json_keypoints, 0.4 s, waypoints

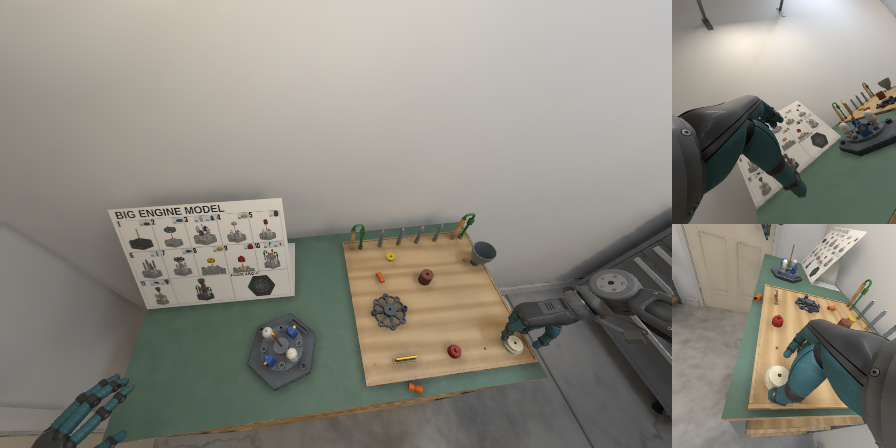R 341 -487 51, -28 11 -95, 34 94 0, 38, tips 15 10 124, 15 83 126, 6 44 74, -10 40 66. L 299 376 150, 64 -42 -64, -55 34 -76, 96, tips 15 12 123, 21 -106 124, 4 -106 125, -13 -107 122. Base. Camera 235 -9 722, 62 -8 -78, -12 -99 0
{"right": {"points": [375.1, -499.7, 165.5, 331.1, -514.3, 51.1, 350.8, -459.8, 51.2], "thumb": [15.3, 10.4, 124.4], "index": [14.7, 83.1, 125.7], "middle": [6.5, 43.5, 73.9], "ring": [-9.9, 40.0, 65.8]}, "left": {"points": [222.2, 426.5, 227.1, 266.9, 395.5, 105.4, 330.3, 355.9, 194.1], "thumb": [15.1, 12.0, 123.1], "index": [21.1, -105.7, 124.2], "middle": [4.0, -106.2, 125.3], "ring": [-12.5, -106.9, 121.5]}, "base": [0.0, 0.0, 0.000]}

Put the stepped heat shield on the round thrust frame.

{"right": {"points": [376.0, -497.9, 152.5, 333.4, -509.8, 38.1, 350.7, -461.7, 38.1], "thumb": [15.3, 15.4, 124.4], "index": [15.7, 79.1, 125.7], "middle": [6.5, 43.6, 73.7], "ring": [-9.9, 40.0, 65.9]}, "left": {"points": [222.4, 426.4, 227.3, 267.1, 395.4, 105.6, 330.5, 355.8, 194.3]}}
